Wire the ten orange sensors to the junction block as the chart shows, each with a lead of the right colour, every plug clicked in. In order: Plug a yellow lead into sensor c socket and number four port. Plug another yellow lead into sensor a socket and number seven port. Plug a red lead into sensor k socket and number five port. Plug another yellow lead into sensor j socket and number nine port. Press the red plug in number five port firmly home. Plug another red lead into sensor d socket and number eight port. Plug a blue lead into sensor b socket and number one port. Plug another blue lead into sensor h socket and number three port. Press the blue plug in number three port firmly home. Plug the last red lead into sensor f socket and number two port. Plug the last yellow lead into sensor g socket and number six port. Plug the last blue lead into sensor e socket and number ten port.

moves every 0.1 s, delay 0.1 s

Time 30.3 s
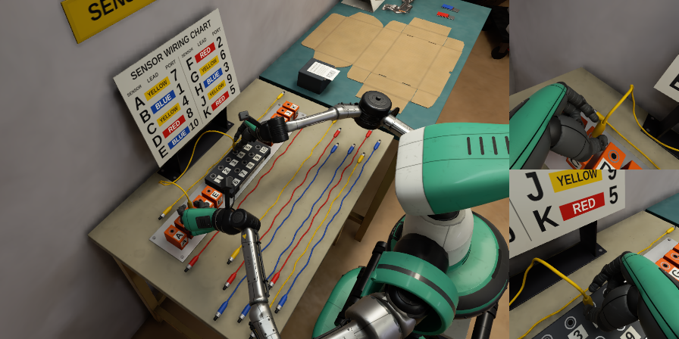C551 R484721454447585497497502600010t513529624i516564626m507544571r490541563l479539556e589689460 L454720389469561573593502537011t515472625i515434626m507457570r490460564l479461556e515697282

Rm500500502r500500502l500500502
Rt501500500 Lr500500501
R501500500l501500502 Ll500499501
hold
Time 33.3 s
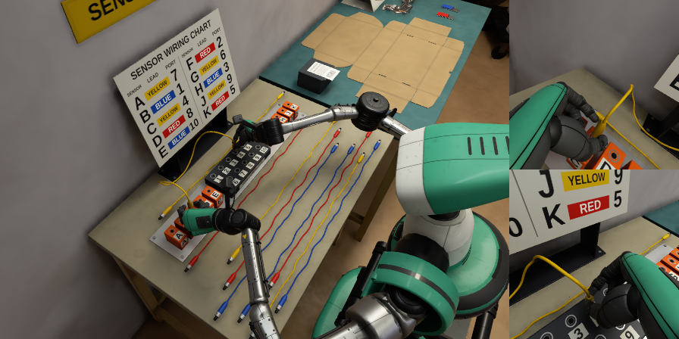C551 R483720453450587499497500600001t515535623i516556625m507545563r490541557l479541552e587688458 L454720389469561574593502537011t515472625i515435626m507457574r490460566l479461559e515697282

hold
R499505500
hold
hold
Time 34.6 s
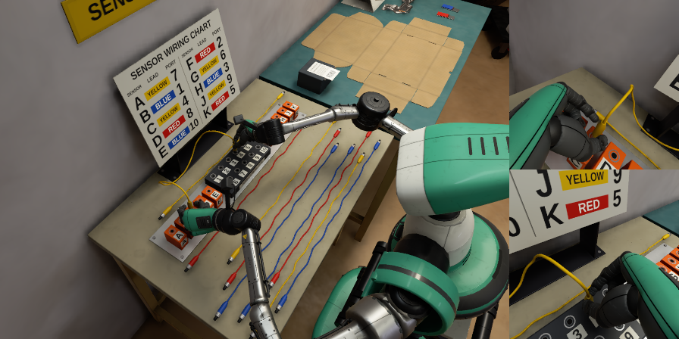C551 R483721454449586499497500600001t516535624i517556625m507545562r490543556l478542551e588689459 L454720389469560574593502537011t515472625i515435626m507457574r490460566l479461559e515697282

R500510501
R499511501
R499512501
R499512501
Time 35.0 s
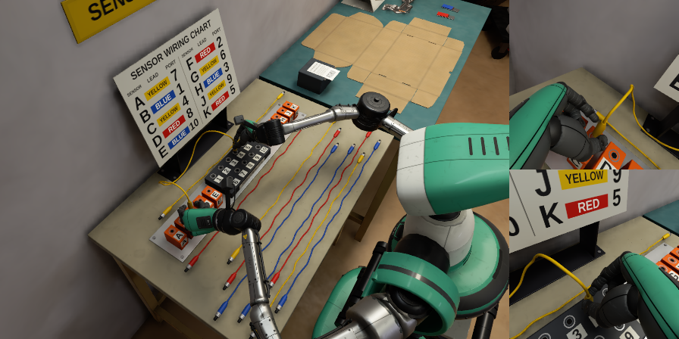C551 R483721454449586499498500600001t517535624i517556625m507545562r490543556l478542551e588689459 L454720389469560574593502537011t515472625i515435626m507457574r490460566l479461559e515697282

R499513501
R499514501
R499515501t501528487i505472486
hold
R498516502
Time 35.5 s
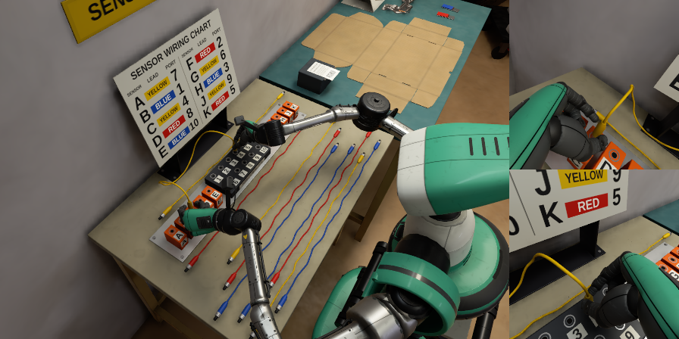C551 R484722454449586499498499600001t518535624i517556625m507545562r490543556l478542551e588689459 L454720389469560574593502537011t515472625i515435626m507457574r490460566l479461559e515697282

R498517502
R498518501
R499519501
hold
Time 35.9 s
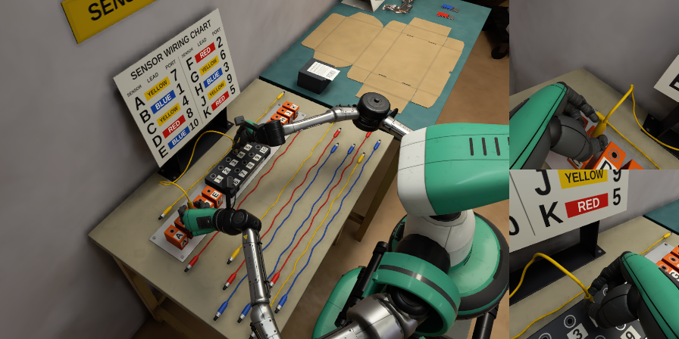C551 R483722454448586499498499600001t518534624i517556625m507545562r490543556l478542551e588689459 L455720389469560574593502537011t515472625i515435626m507457574r490460566l479461559e515697282

R499515501
R499510501
R498506501
R498503500
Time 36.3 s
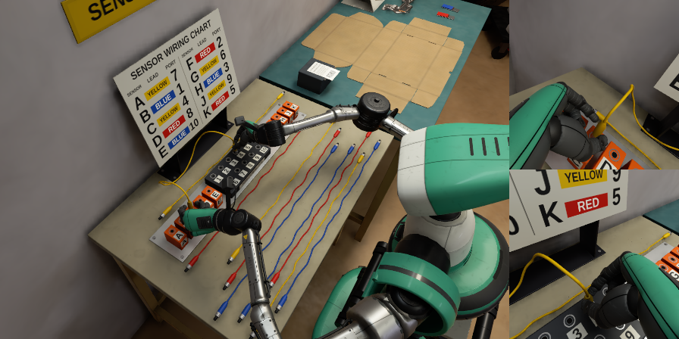C551 R484722454449586499498499600001t518534624i517556625m507545562r490543556l478542551e588689459 L454720389469560574593502537011t515472625i515435626m507457574r490460566l479461559e515697282

R498501499
hold
hold
hold
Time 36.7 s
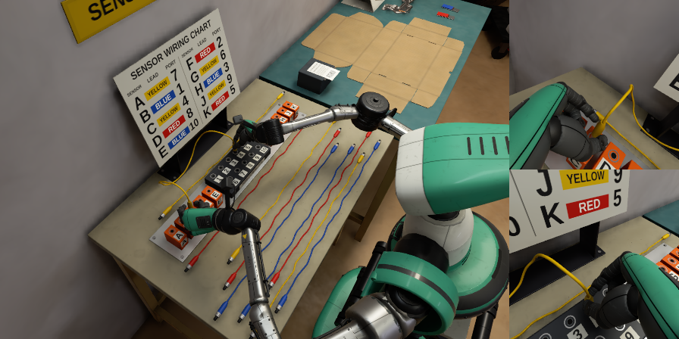C551 R483721454450587499498500600001t516535623i516556625m507545562r490543556l478542551e587688459 L454720390469561574593502537011t515472625i515435626m507457574r490460566l479461559e515697282

R501505500
R501506501
R501508501
R500509501t504528488
R500510501
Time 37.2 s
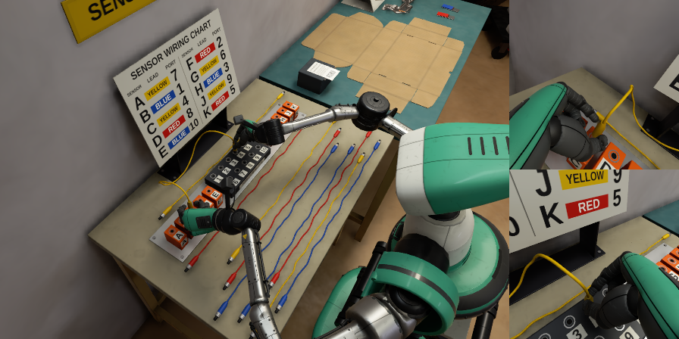C551 R484721454449586499498500600001t516534624i517555625m507545562r490543556l478542551e588689459 L454720389469560574593502537011t515472625i515435626m507457574r490460566l479461559e515697281

R499511501
R499512501
R499513501
R499514501
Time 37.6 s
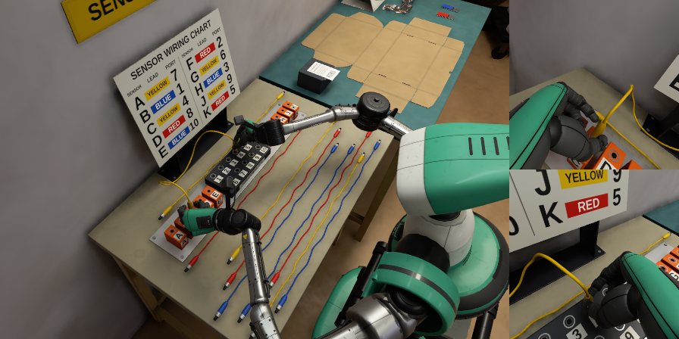C551 R484722454449586499498500600001t518534624i517555625m507545562r490543556l478542551e588689459 L454720389469560574593502537011t515472625i515435626m507457574r490460566l479461559e515697282

R499515501
R499517501
R499518501
R498519501
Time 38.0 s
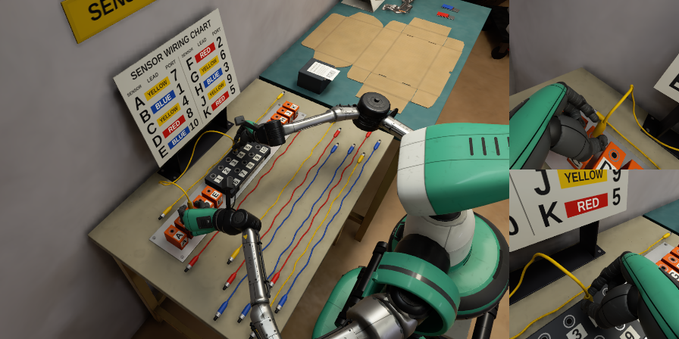C551 R484722454448586499498499600001t519534624i517555625m507545562r490543556l478542551e588689459 L454720389469560574593502537011t515472625i515435626m507457574r490460566l479461559e515697282

R498520501
hold
hold
R499513501
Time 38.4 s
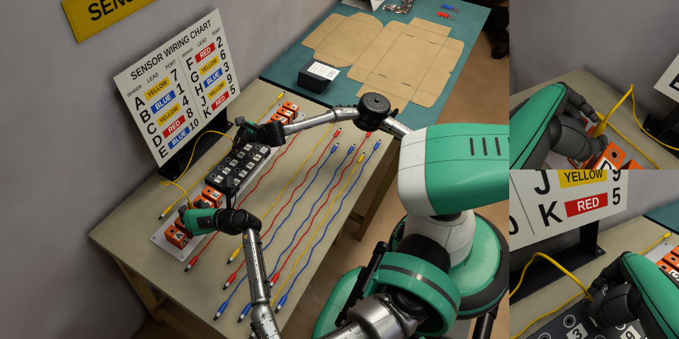C551 R484722454448585499497499600001t519534624i517556625m507545562r490543556l478542551e588689459 L455720389469560574593502537011t515472625i515435626m507457574r490460566l479461559e515697282

R499507501
R498503500
R498501499
R498501499
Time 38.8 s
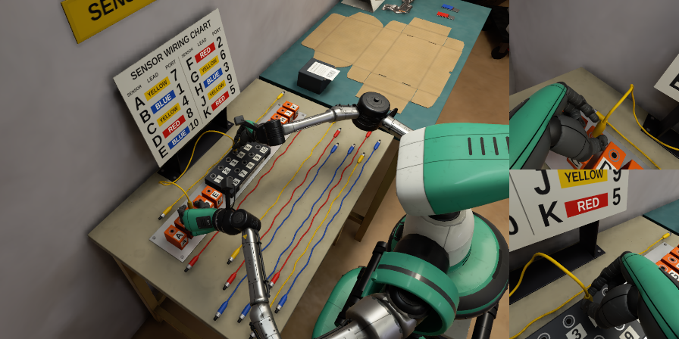C551 R484722454450586499498500600001t518534624i516556625m507545562r490543556l478542551e588689459 L454720389469561573593502537011t515472625i515435626m507457574r490460566l479461559e515697282

hold
hold
hold
R500501499t502522492i504478490
R500500500t500508498i501492498
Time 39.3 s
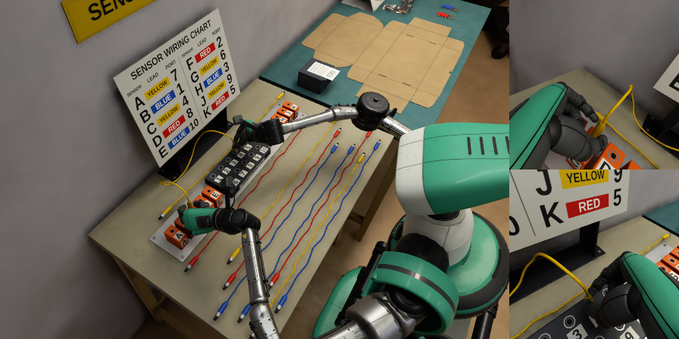C551 R483721454450587499498500600001t517535624i516556625m507545562r490543556l478542551e587688459 L454720390469561573593502537011t515472625i515435626m507457574r490460566l479461559e515697282

Rt500499500i500501500
R500500500t500499500
R500499500t500498499i500501499
R501499501t500498500i500501500
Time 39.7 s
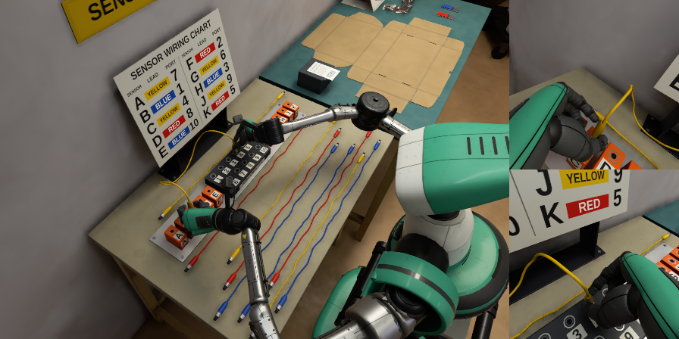C551 R483721454450587499497500600004t517533624i516558625m507545562r490543556l478542551e588688459 L454720389469561573593502537011t515472625i515435626m507457574r490460566l479461559e515697282

R502498501t500496500i499505500m500500502r500499501l500499501
R502499501t499497500i499506500r500497503l500500503
R501499501t499498500m500499507r500498506l500499504
Rm500499504r500499504l501498506
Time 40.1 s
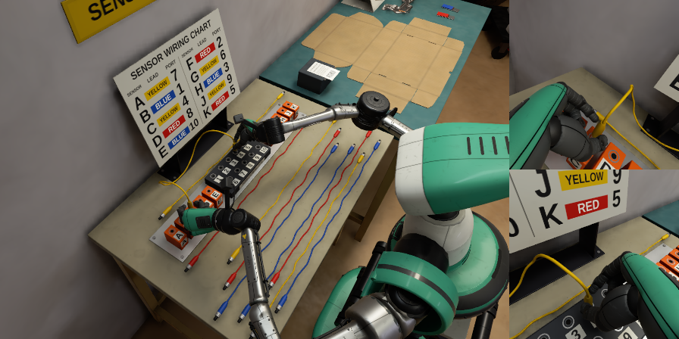C551 R484721454450587499497500600010t516529624i515564625m507545564r490540558l478542553e588688459 L454720389469561573593502537011t515472625i515435626m507457574r490460566l479461559e515697282

Rm499499507r500500503
Rt499500500m499500505r500501504l500500502
Rt499502500i500498500m500500505r500500505l501499502
R499500499t499503500i500496500
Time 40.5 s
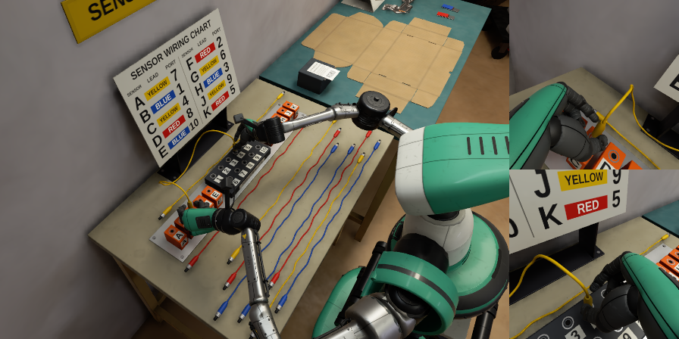C551 R484721454450587499497500600010t516529624i515565625m506543572r490540564l478540558e588688459 L454720389469561573593502537011t515472625i515435626m507457574r490460566l479461559e515697282

R498500498i500496500
Rt500503500i501495500
Ri501495500
Rt500503500i501495500
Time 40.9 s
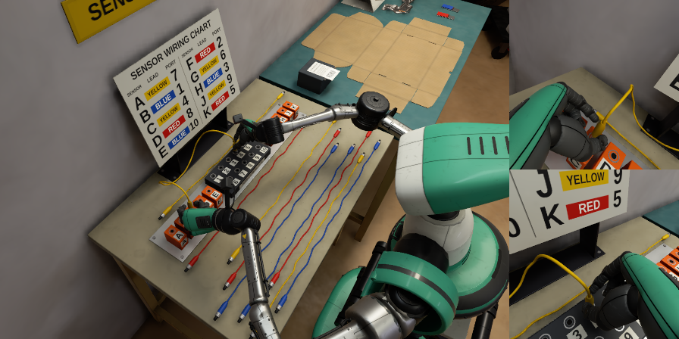C551 R483721454450587499498500600004t515532624i516560625m507543574r490540566l479539559e587688459 L454720389469561573593502537011t515472625i515435626m507457574r490460566l479461559e515697282

R500501500t500503501i500495500
Rt500499501i500499500
R500502499t500507498i501491497m500500499r500500499
R500503499t501517493i503483492m500500497r500500497l500500498
